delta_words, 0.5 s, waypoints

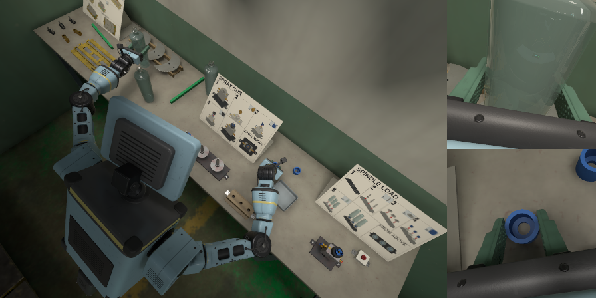R 365 1159 473, 45 74 50, 74 1 -67, 38. L -405 997 1136, 45 1 89, 89 -1 -45, 73. Base. Camera 1190, 6 90 44, 100 -7 0

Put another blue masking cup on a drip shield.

R left 93 up 116 near 21 tipaway 1 ccw 5 tipright 1 close 38 L up 2 near 1 tipaway 0 close 10 B500500500
